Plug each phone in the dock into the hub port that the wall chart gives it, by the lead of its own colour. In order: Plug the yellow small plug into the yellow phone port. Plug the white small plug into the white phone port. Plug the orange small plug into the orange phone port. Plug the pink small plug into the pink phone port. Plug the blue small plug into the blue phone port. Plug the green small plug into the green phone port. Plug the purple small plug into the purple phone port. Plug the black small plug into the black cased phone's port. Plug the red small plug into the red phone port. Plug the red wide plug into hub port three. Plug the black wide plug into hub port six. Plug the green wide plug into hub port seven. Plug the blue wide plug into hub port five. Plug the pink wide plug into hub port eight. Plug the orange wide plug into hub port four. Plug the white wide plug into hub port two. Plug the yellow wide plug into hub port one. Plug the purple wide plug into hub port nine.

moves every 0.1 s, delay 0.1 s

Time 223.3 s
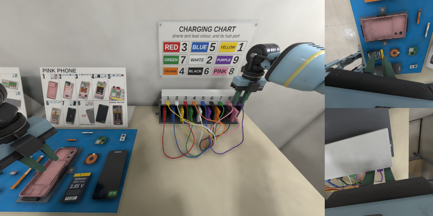C537 R591576360500600500600500500025e608531286 L421578288500600500533500594021e361532240 E500537

R500483490
R500473481500500500540
R499468471500500500540
R498468464500500500538
R497469461
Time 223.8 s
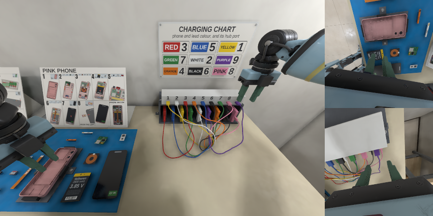C537 R590562348500600501600500500061e617526278 L421578288500600500533500594021e361532240 E500537

R496471461e519488478
R497474464e516489479
R498479470
R498486479
R498492489
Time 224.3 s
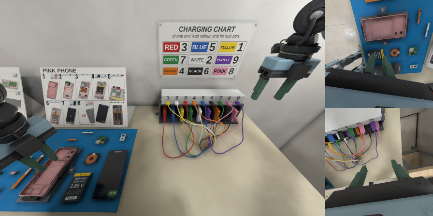C537 R589550331500600501600500500070e625522269 L421577288500600500533500594021e361532240 E500537

R499497496
hold
hold
hold
hold
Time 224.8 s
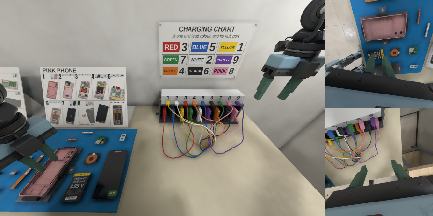C537 R589549329500600500600500500070e626521267 L421577288500600500533500594021e361532240 E500537

hold
hold
hold
hold
hold
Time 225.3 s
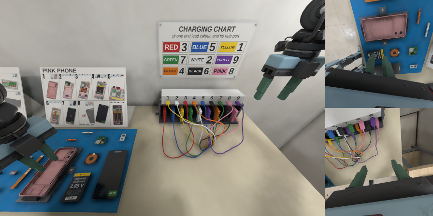C537 R589549329500600500600500500070e626521267 L421577288500600500533500594021e361532240 E500537

done
